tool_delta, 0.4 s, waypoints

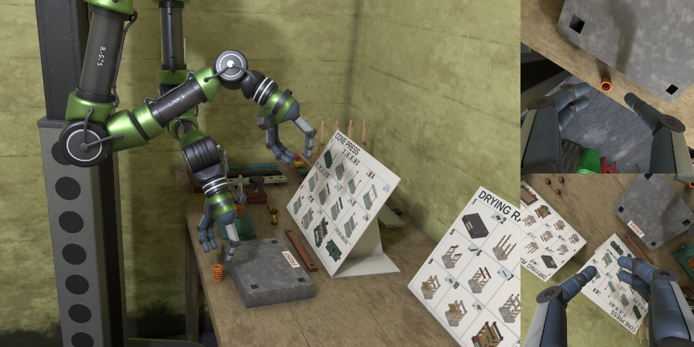R 101 367 1089, 42 91 3, -82 37 44, 29, tips 0 -24 146, 12 23 146, -12 23 146. L -70 616 1081, 0 100 0, 70 0 -71, 49, tips 0 33 146, 12 -33 147, -12 -33 147. Base. Camera 700, 2 36 93, 100 -5 0

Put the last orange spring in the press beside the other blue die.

R500500500500500500501t500501500i500499500m500499499 L499499523500500501490t500494500i500505500m500505500 B500500500
